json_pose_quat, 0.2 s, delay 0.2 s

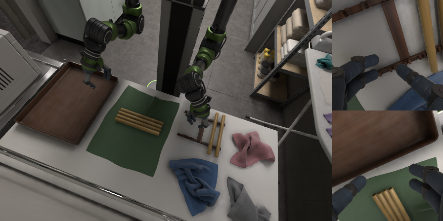R 481 -227 999, 0 0 -100, -94 35 0, 60, tips 0 -39 145, 12 38 147, -12 38 147. L 494 271 938, 8 15 -99, 43 89 17, 24, tips 0 21 145, 12 -20 147, -12 -20 146. Base. Camera 864 177 1628, -48 -8 -87, -32 94 9
{"right": {"position": [0.481, -0.227, 0.999], "rotation": [0.001, 0.572, -0.820, -0.001], "gripper": 0.060, "thumb": [0.000, -0.039, 0.145], "index": [0.012, 0.038, 0.147], "middle": [-0.012, 0.038, 0.147]}, "left": {"position": [0.494, 0.271, 0.938], "rotation": [0.020, 0.225, 0.971, 0.084], "gripper": 0.024, "thumb": [0.000, 0.021, 0.145], "index": [0.012, -0.020, 0.147], "middle": [-0.012, -0.020, 0.146]}, "base": [0.000, 0.000, 0.000]}

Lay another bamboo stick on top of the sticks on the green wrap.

{"right": {"position": [0.482, -0.227, 0.999], "index": [0.012, 0.038, 0.146], "middle": [-0.012, 0.038, 0.146]}, "left": {"position": [0.477, 0.348, 0.922], "rotation": [0.005, 0.071, 0.992, 0.103], "thumb": [0.000, 0.021, 0.146]}}
